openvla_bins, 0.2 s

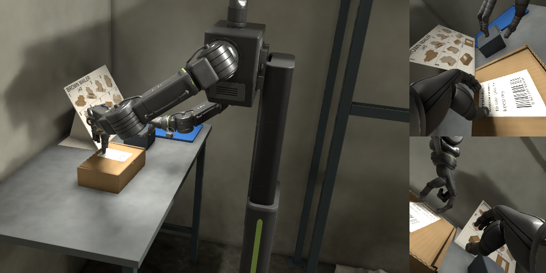R -272 -21 1792, -71 57 41, -66 -74 -13, 38, tips 13 14 105, 18 64 105, 4 64 106, -10 66 102, -23 66 92. L -385 46 1706, -7 92 40, 17 40 -90, 40, tips 11 -14 104, 19 -66 105, 5 -66 105, -8 -34 56, -18 -33 50. Base. Camera 1699, 7 -92 -39

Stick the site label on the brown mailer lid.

124 111 161 126 132 121 150 128 126 128 128 130 128 128 130 128 128 130 128 128 130 129 128 134 130 128 128 128 126 128 128 128 128 128 128 128 128 128 128 128 128 128 128 128 128 128 128
